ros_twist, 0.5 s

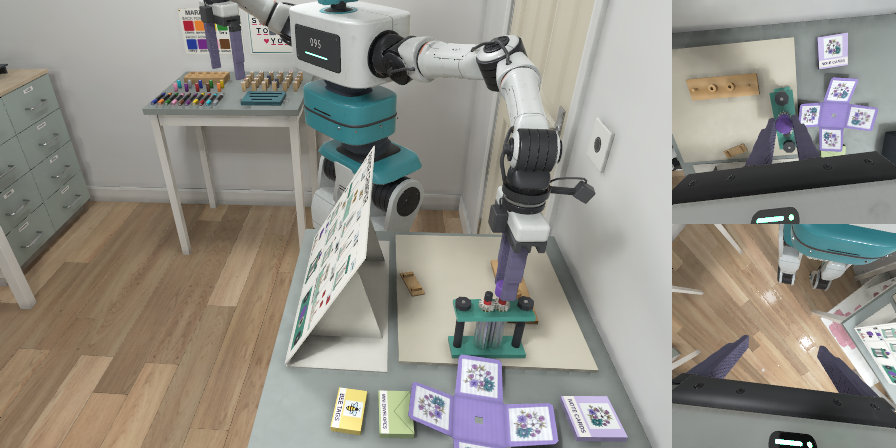R 354 -117 1167, 0 0 -100, 0 100 0, 128. L 295 759 963, 0 0 -100, 63 78 0, 29. Base. Camera 925 1124 1539, -49 -68 -55, -80 61 -3

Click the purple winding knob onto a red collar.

right_twist: {linear: {x: 0.000, y: 0.000, z: 0.000}, angular: {x: 0.00, y: 0.00, z: 0.00}}
right_gripper: {position: 0.128}
left_twist: {linear: {x: 0.001, y: 0.001, z: -0.033}, angular: {x: 0.00, y: 0.00, z: 0.00}}
left_gripper: {position: 0.021}
cmd_vel: {linear: {x: 0.000, y: 0.000}, angular: {z: 0.000}}
